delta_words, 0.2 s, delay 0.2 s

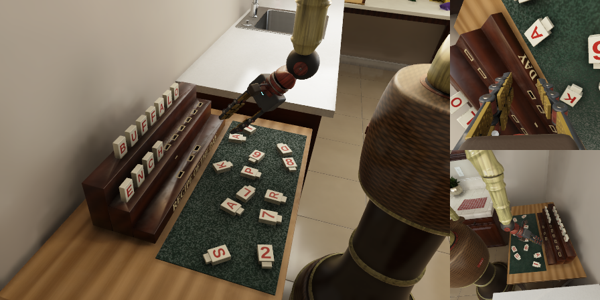R 49 534 861, -59 78 20, 51 56 -65, 41. Camera 645, 3 60 80, 100 -5 0

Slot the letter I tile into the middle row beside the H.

R right 38 down 17 away 52 tipnear 23 cw 32 tipright 1
